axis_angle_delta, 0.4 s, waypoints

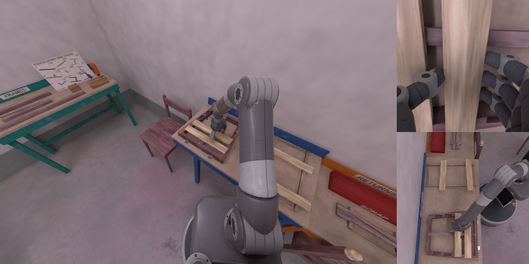R 656 75 60, 9 -5 -99, 83 -54 11, 50, tips 0 -37 175, 30 36 178, 0 36 178, -30 36 178. Base. Camera 16 163 854, 63 5 -77, 8 -100 0

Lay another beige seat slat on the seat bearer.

position: 0.2 0.0 -0.9; rotation: 0.61 0.79 -0.02 3.7; gripper: 3.5; thumb: 0.0 2.4 -0.7; index: 0.0 -1.4 -0.3; middle: 0.0 -1.4 -0.3; ring: 0.0 -1.4 -0.3
base: 0.0 0.0 0.0
